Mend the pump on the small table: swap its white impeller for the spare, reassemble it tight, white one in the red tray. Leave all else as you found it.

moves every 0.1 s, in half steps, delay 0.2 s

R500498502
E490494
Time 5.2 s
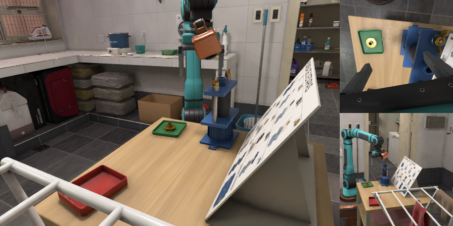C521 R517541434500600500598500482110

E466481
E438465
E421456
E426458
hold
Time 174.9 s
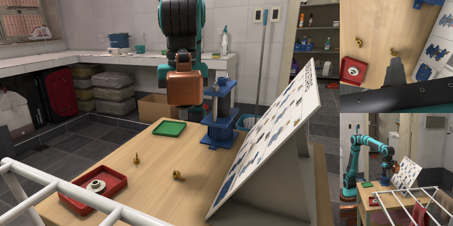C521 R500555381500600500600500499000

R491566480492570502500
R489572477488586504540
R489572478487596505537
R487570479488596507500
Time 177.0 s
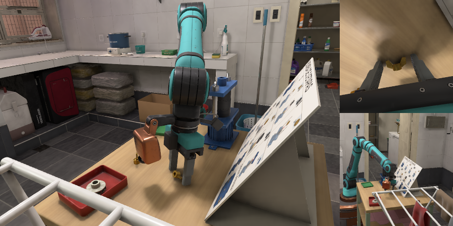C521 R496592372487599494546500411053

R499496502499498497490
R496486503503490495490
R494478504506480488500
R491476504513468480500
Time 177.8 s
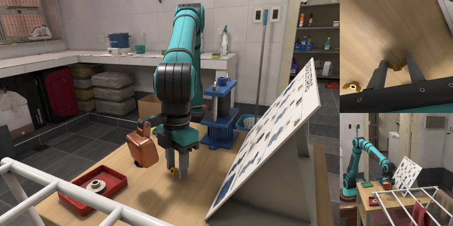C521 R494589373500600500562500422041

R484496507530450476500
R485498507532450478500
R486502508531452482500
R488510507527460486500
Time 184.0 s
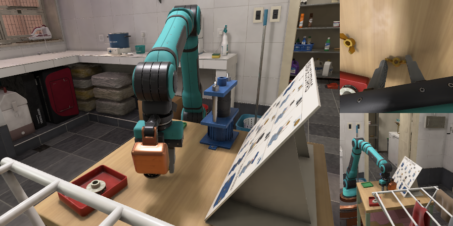C521 R485588374501600508599500486039

R501510504549504490500
R503514504535504492500
hold
hold
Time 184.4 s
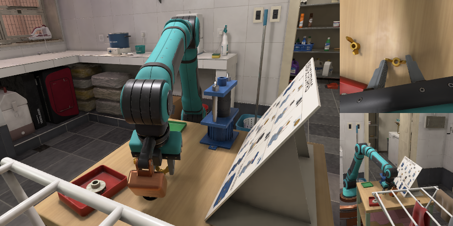C521 R485589374506592539599500483039

R500500502502500500500
hold
R500500500
hold
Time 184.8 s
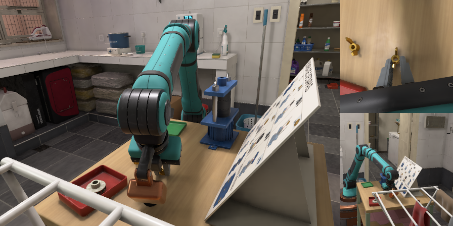C521 R485590374508589544598500482016

R500498502
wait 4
R500500502
hold
R500502502
R500502502500500500524
hold
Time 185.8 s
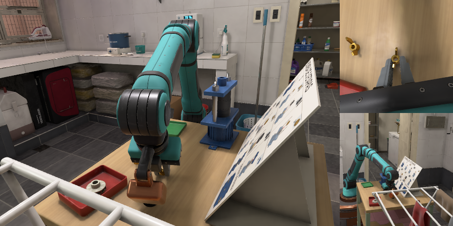C521 R485590374508589545598500482016

hold
hold
hold
hold
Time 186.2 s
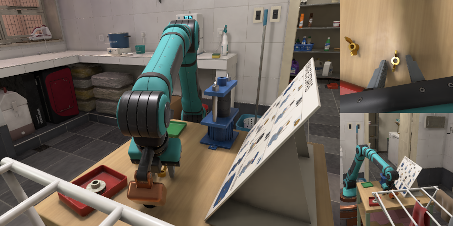C521 R485590374508589545598500482040

R500494502
R500482500498502500500
R500468500494506501500
R502460498481516506500
R502456498465528511496
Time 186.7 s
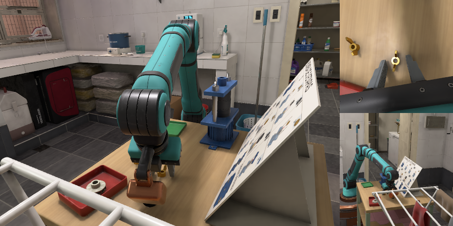C521 R485589374508589544598500482040

R502456500448542517500
R501460504442550522500
R502474512446546522500
R503490516460534519500
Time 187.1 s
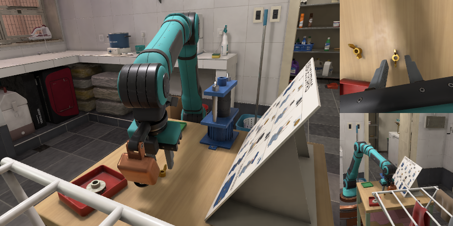C521 R485583374508596528595501469036

R501502515477520512500
hold
R499500503
hold
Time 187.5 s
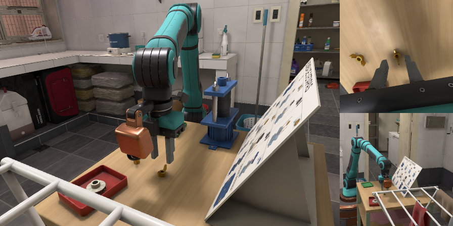C521 R485581376500600501585500447036

hold
R499512498498494501500
R498528497498488501500
R497540495498486501500
R498542497500490500500
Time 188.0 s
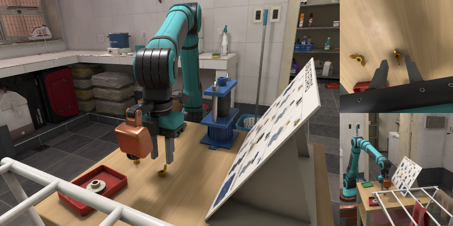C521 R485581376500600500585500447036

R499538498
R500534500
R501524502
R501512502500500500464
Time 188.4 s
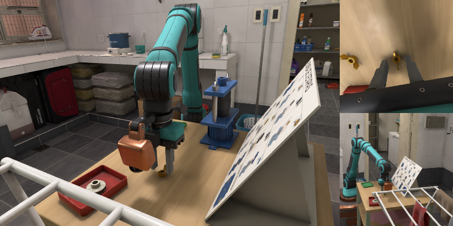C521 R485588375500600500588500453036

hold
hold
hold
R501492502
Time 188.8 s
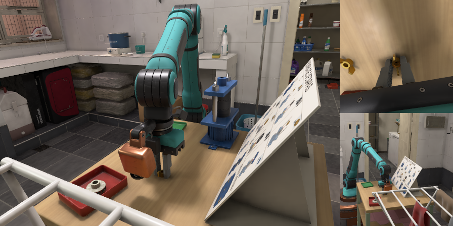C521 R485592375500600500588500453018

R501474502
R503446505
R510412510
R520386521
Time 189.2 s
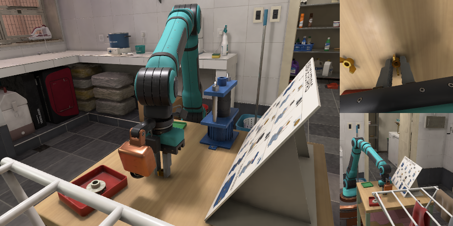C521 R485590375500600500588500453017

R535370531
R548370542
R562376553
R571384560
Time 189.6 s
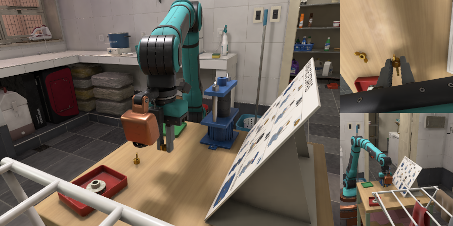C521 R488575377500600500588500453017

R577392568
R582398572
R586406576
R590414579
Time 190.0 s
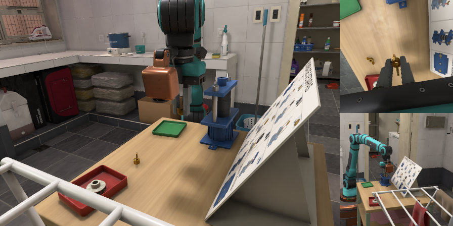C521 R501552388499600500588500453017

R591426581
R587444578
R571470564
R549492544
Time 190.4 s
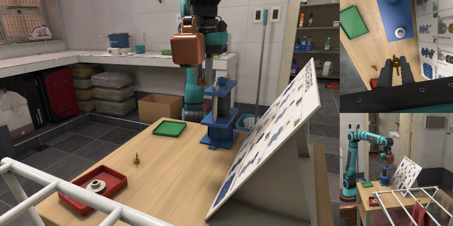C521 R516538401499600500588501453017

R527504524
hold
hold
hold
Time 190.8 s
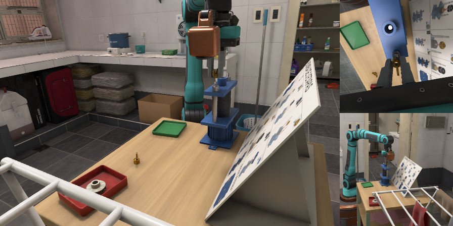C521 R524537409499600500588501453017

R499504503
R499510503
R499516503
R499518503
R499518503
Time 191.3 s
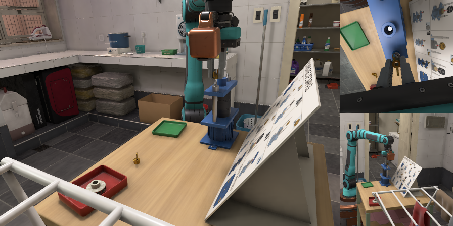C521 R524537409500600500588500453017

R499516503
R499510503
R499504503499508498500
R501500502500546500500
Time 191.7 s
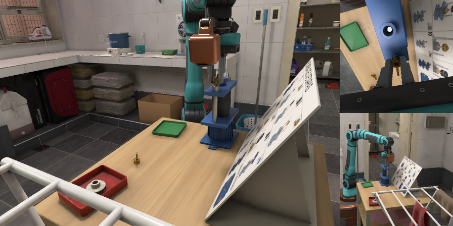C521 R524541409500600500588500453017

R501500502500590500500
R501502502500624500500
R501502502500638500500
R500502503500640500500
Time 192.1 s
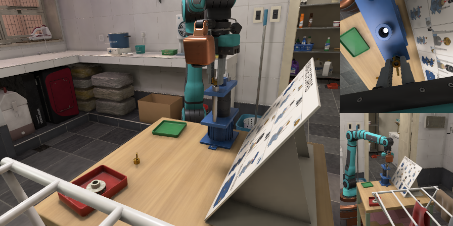C521 R524541409500600500581500441017

R499502502500642500500
R500502500500640500500
R500502500500640500500
R500498500500612500500
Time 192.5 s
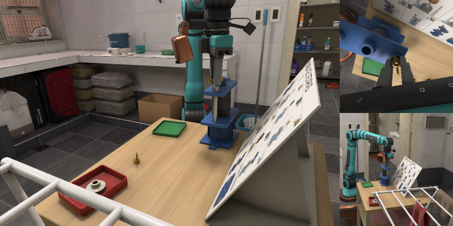C521 R524541409500600500505500400017

R500492500500568500500
R500490500
hold
hold
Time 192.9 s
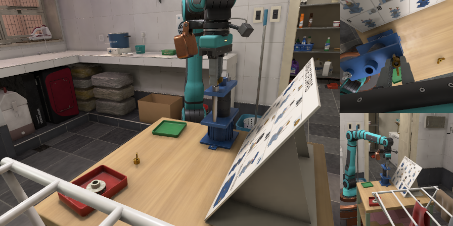C521 R524541409500600500440500420017

R500490500497500500533
hold
hold
hold
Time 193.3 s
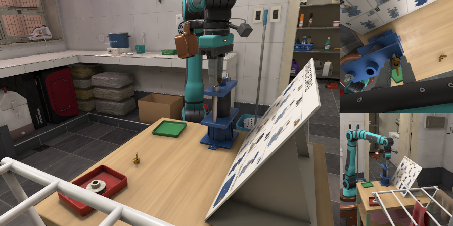C521 R524541409500600500438500421031

hold
R502492509
R506484518
R498482537500492500500
R482486555500478500500
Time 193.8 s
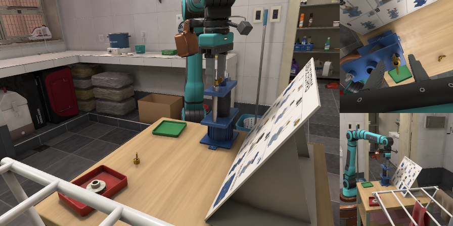C521 R524540409500600500438500421050

R482494565500464500500
R503496562500458500500
R535498540500456500500
R558498514500456500500
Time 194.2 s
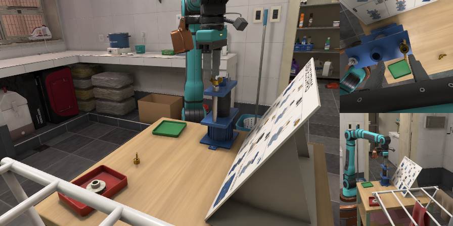C521 R523538418500600499450500414051

R558500482502456499500
R541500456502458499500
R506500444500458500500
R466498446500458500500
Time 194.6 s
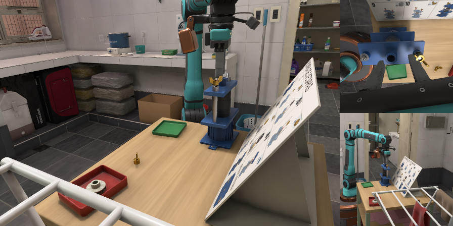C521 R531538419500600500473500404050

R433498467500456500500
R415498494500456500500
R421498524498456500500
R443498549498458500500
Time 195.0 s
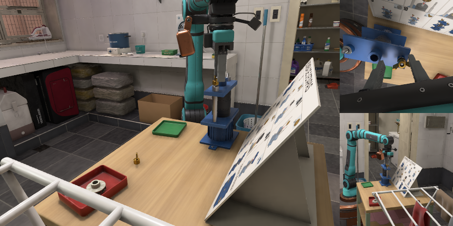C521 R527538411500600500495500400050

R481498559498458500500
R517496557500458502500
R547498537500456502500
R563498512499456502500
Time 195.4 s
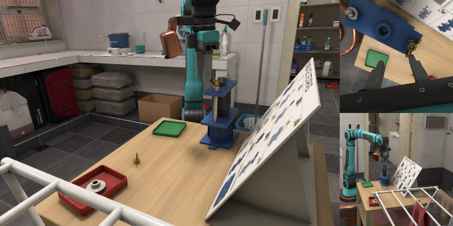C521 R517539417500600500521500402051

R552500478500456500500
R529500449501458498500
R491498435501458498500
R459498431501458498500
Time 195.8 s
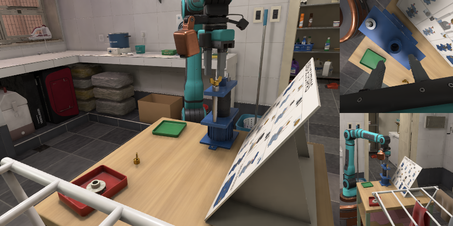C521 R526539419499600499549500413049

R435498453500456500500
R424498481500456500500
R436498518500458500500
R460496547497458500500
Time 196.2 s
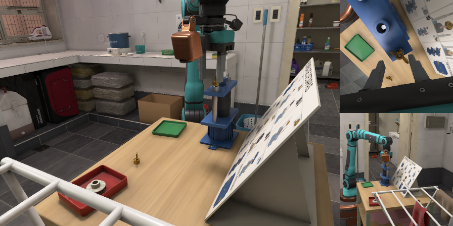C521 R519539408500600500569500428050

R494498561498458501500
R526496561498456501500
R549498535500456500500
R560498500500456500500
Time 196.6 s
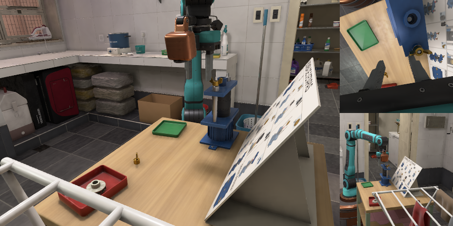C521 R513539414500600500584500445050

R548500461500458500500
R528500430500458500500
R497500421502458499500
R469498423500456500500
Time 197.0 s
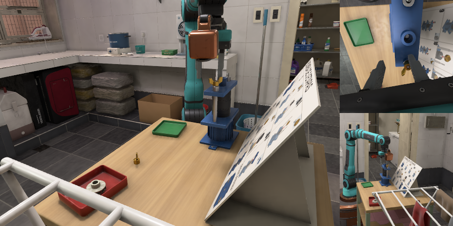C521 R522539414499600499596500471050

R448498453500458500500
R438498490498458500500
R448498529500458500500
R466498556500456500500
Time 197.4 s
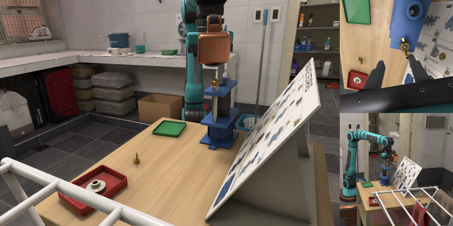C521 R518539403500600500600500494050

R500498562500456500500
R529496554500456500500
R553498523500458500500
R566498487500458500500
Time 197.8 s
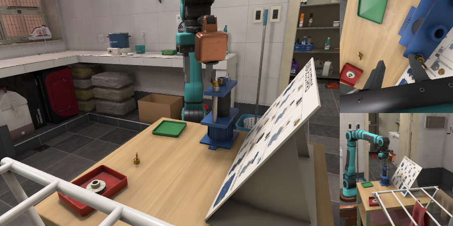C521 R512539409500600500598500520050

R557500452500458500500
R534500432500456500500
R515500438500466500500
R503498463
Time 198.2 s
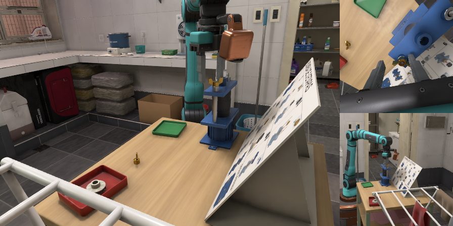C521 R522539408499600500588501547050

R499496487498494499500
hold
hold
R498498506500500500500
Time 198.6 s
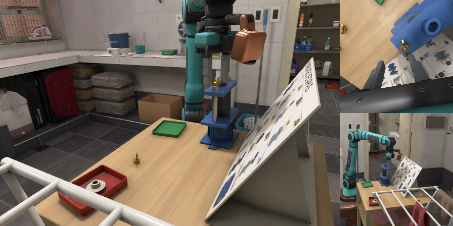C521 R523539401499600500582501557050

R503500524500496500500
R506502543500492500500
R507508549500492500500
R506514539500494500500
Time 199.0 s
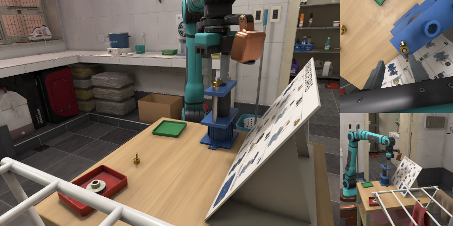C521 R523540402500600500582500557050

R503516520
R501508508501498498460
R501500506500498500460
R499496504500500500460
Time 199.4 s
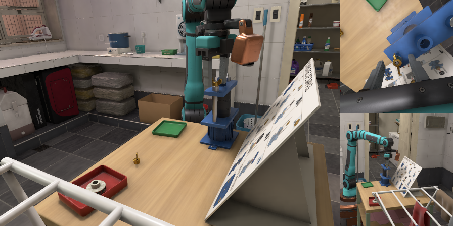C521 R524542408500600500579500561050

R500498503500500500475
hold
hold
R499498502500506500500
R499496502500540500500
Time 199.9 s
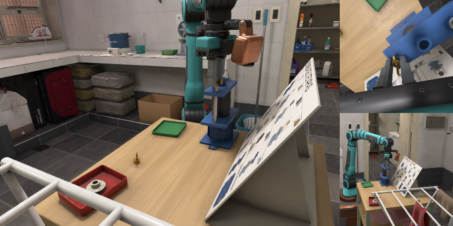C521 R524542409500600500579500561017

R499496502500578500500
R499496502500606500500
R499496502500616500500
R497496501498618499500
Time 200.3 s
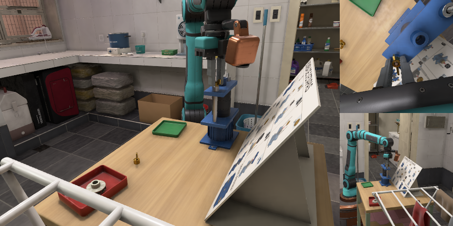C521 R524542409500600500593500538017

R498496502498618500500
R498496502500618500500
R499496502500620500500
R499496503500620500500
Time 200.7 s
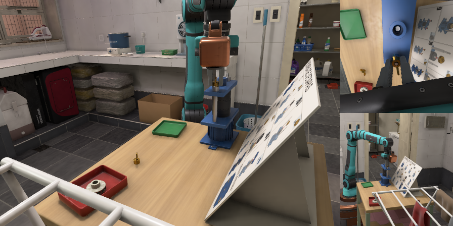C521 R524542409500600500595500469017

R499496503500620500500
R500496503500618500500
R499498502502618501500
R500498500500618500500
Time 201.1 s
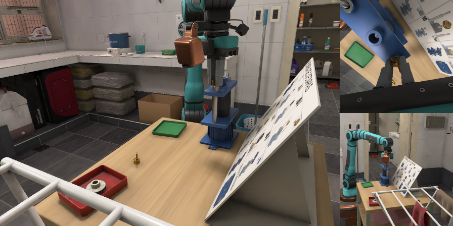C521 R524542409501600500552499414016

R500498500500614500500
R500498500500582500500
hold
hold
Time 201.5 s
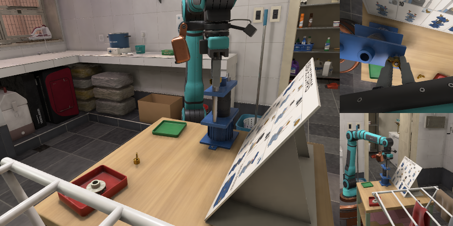C521 R524542409500600500487500401017

hold
hold
R500498500498504500533
hold
hold
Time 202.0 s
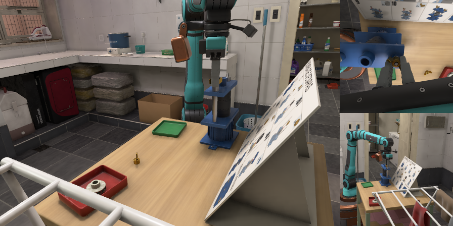C521 R524542409500600500477500403017

hold
hold
hold
R499486502
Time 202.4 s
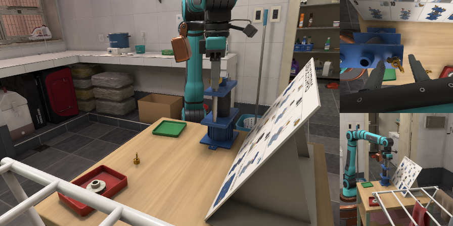C521 R524542409500600500476500403050

R499464502500496500500
R494436501500486500500
R485410500500474500500
R466410493500462500500
R442430484500454500500
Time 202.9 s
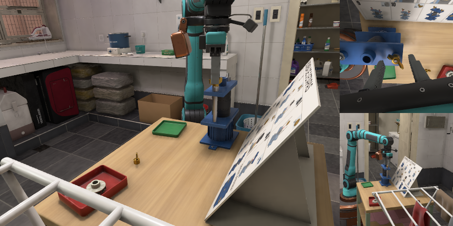C521 R524539409500600500477500403050

R416472476500444500495
R396518469500430500500
R387554468500420500489
R389578469500412500500
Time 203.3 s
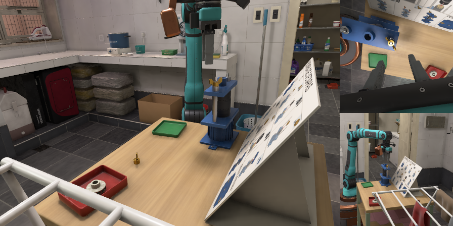C521 R516525406500600500503500400050

R396592470500408500489
R401598472500406500500
R406602475499406502500
R408608475499406502500
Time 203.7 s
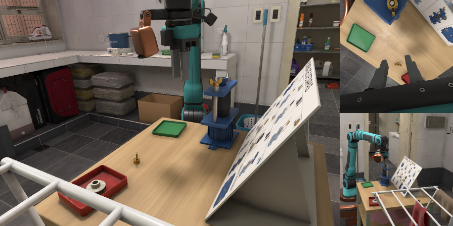C521 R497537400500600500551500414036

R412612476499410501500
R412618476498412501500
R419616479498422501500
R429608481498434501500
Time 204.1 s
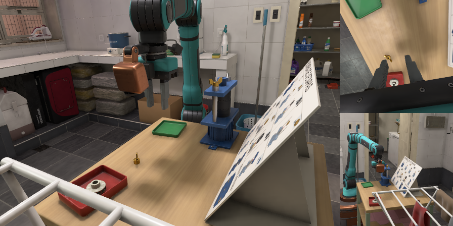C521 R483553396500600500586500448036

R445592486500452500500
R462572491500468500500
R480546495500482500500
R492522498
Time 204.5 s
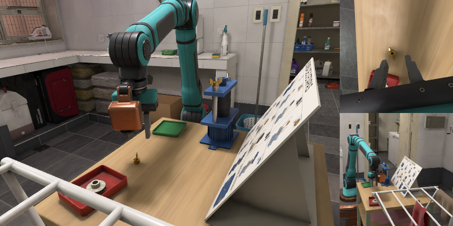C521 R468574392500600500600500494036

hold
hold
hold
hold
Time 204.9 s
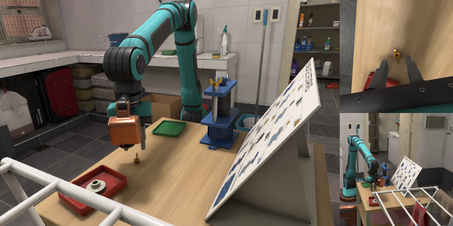C521 R466581391501600500600499502036

hold
hold
R504496502
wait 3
R500522500
R500544500
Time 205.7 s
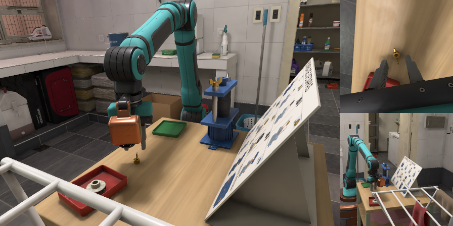C521 R466581391500600500600500502036

R502562498
R502558500
R502536500
R502516502498500502464
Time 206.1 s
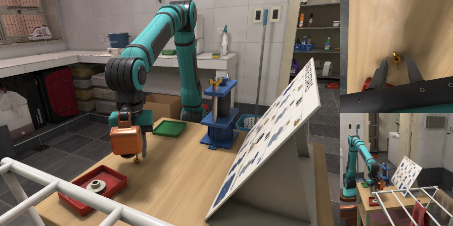C521 R466588391500600500600500502036

hold
hold
hold
R500492502
